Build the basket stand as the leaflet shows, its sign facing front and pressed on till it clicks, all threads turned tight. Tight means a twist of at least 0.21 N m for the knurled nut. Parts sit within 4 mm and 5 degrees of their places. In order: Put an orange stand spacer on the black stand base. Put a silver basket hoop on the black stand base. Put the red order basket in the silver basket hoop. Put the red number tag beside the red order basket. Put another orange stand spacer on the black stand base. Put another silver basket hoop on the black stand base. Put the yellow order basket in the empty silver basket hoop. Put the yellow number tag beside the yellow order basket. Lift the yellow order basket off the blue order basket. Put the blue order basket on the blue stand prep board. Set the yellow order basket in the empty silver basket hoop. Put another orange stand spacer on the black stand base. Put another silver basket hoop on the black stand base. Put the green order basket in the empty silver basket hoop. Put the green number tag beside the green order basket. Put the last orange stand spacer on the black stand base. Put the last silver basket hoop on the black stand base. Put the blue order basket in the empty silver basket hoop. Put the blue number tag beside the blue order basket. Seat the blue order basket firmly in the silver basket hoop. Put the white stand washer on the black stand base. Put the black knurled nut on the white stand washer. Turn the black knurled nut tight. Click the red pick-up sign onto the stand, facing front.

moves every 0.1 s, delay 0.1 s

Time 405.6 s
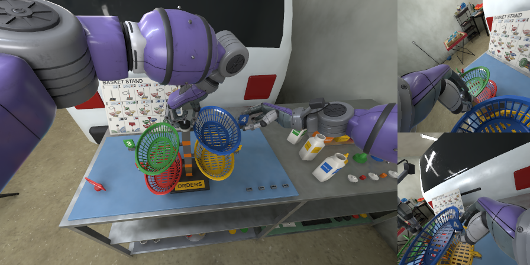C544 R533579342414550492490500600024t515527625i524566625m506566625r490540566e614536261 L485572337500600500600500501026t515476624i524437626m506434626r490460565e450513296 E494544

L500500500500531500500t500490498i499505498m500505498r500500497e484480495
L500500500500545500500t500489498i499507498m500507498r500500497
L499500500500551500500t500488497
L499500500500550500500t500486497i499507498m500507498r500500497
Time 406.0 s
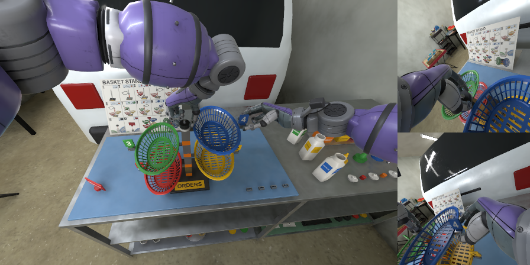C544 R533579342414550492490500600024t515527625i524566625m506566625r490540566e614536261 L485572337500600500592500462025t516475624i523437625m506435625r490460562e443507294 E494544

L499499499500551500500t500483496i499507498
L498500499500550500500t499482495m500507497r500499497
L498500500500550499500i499508497e454501485
L497500500500550499500r500499498
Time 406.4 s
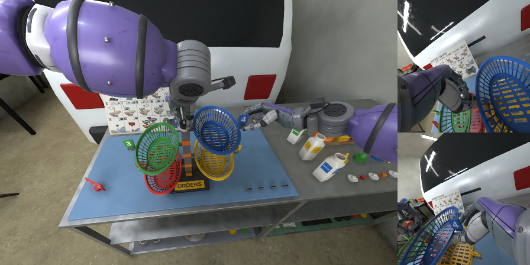C544 R533579342414550492490500600024t515527625i524566625m506566625r490540566e614536261 L485572337500600500531500405024t517475624i524438625m507435625r490459558e425505290 E494544

L497500501500550500500
L497500501500547500500t497484496m499508497r500499499
L496499501500544500500e473510487
L496500502500542499500e481511491
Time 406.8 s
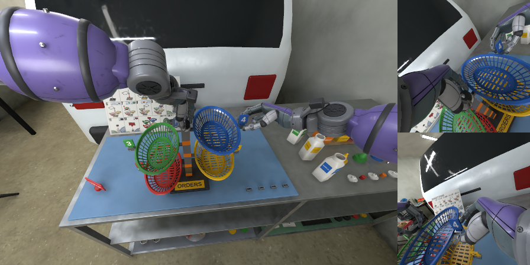C544 R533579343414550492490500600024t515527625i524566625m506566625r490540566e614536261 L485572336499600500459499409024t518474624i524437625m506435625r490458557e409509284 E494544

L496500503500540499500t496485496r500499499e488515496
L496499503500540499500e494519501
L496500504500540500500e501522506
L496500504500543500500e508525510
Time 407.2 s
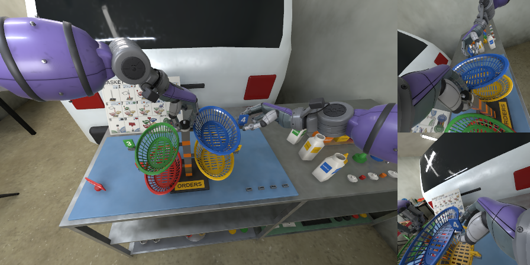C544 R533579343414550492490500600024t515527625i524566625m506566625r490540566e614536261 L485572336500600500414500449024t518474624i524437625m506435625r490457556e403515283 E494544

L497499504500544500500e517524514
L497500504499547500500t495485496e528521518
L497500504499549500500e538515521
L498500504499550499500e547509521
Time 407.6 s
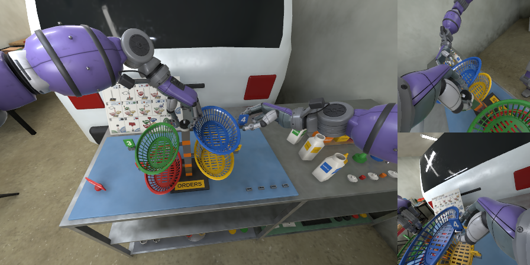C544 R533579343414550492490500600024t515527625i524566625m506566625r490540566e614536261 L485572336499600500401499517024t517474624i524436625m506434625r490457556e411525289 E494544

L499500503500550500500e554504519
L500500503500550500500
L500500503499542500500
L501500502499523501500
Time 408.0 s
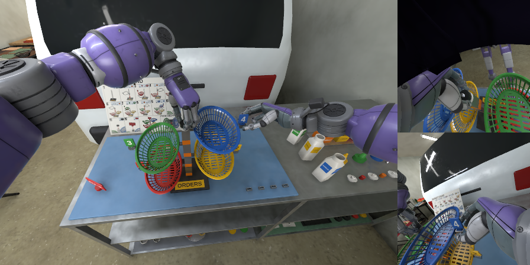C544 R533579343414550492490500600024t515527625i524566625m506566625r490540566e614536261 L484573337501600500439500579024t516473624i524436625m506434625r490457556e433528296 E494544

hold
L501499502
L501499502t495486496m500511496
hold
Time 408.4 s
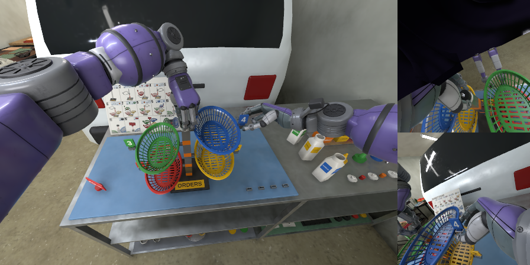C544 R533579343414550492490500600024t515527625i524566625m506566625r490540566e615537262 L484573337500600500449500586024t516473624i524436625m506433626r490457556e441528298 E494544

hold
Lt497492498i499506499m500507498
Lt500499500i500501500m500501500
Lt501501500i500499500m500499500
